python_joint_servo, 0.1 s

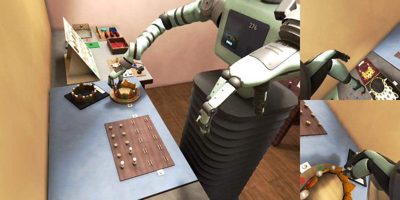R joints 22 65 -45 107 44 -52 60, 452 -311 70, 7 -3 -100, 98 18 6, 2, tips 13 30 105, 20 45 105, 5 44 105. L joints 85 104 -60 114 119 -85 60, 420 372 462, 0 0 -100, -100 0 0, 81, tips 13 10 103, 18 -89 104, 3 -90 105. Torso joints 387. Base. Camera 615 533 651, -31 -73 -61, -94 34 6
right.servo_j([0.387, 1.126, -0.791, 1.863, 0.765, -0.912, 1.041])
right.gripper.move(0.002)
right.move_thumb(0.013, 0.030, 0.105)
right.move_index(0.020, 0.045, 0.105)
right.move_middle(0.005, 0.044, 0.105)
left.servo_j([1.488, 1.820, -1.055, 1.998, 2.082, -1.488, 1.046])
left.gripper.move(0.081)
left.move_thumb(0.013, 0.010, 0.103)
left.move_index(0.018, -0.089, 0.104)
left.move_middle(0.003, -0.090, 0.105)
torso.move(0.387)
base.move(0.000, 0.000, 0.000)

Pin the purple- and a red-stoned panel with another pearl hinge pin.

right.servo_j([0.378, 1.110, -0.796, 1.842, 0.744, -0.894, 1.032])
right.gripper.move(0.000)
right.move_thumb(0.012, 0.031, 0.104)
right.move_index(0.020, 0.044, 0.105)
right.move_middle(0.005, 0.043, 0.105)
